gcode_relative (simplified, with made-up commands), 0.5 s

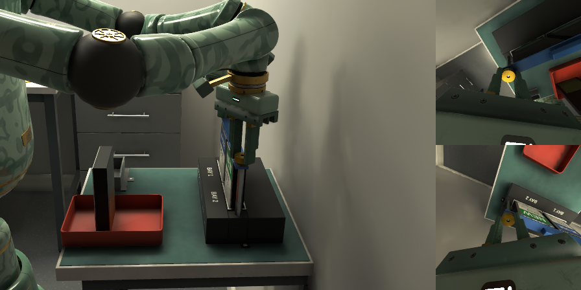R 557 -131 1005, 0 -1 -100, -58 81 -1, 25. L 557 118 1001, 0 1 -100, -64 -77 -1, 25. Base. Camera 417 -915 1356, 11 91 -39, 99 -10 5

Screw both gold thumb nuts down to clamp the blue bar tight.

T1 G91 G1 X0.1 Y0.0 Z0.0 A0.2 B0.6 C44.2 S35.5
T2 G91 G1 X-0.3 Y0.3 Z0.2 A0.0 B-0.4 C43.9 S35.2
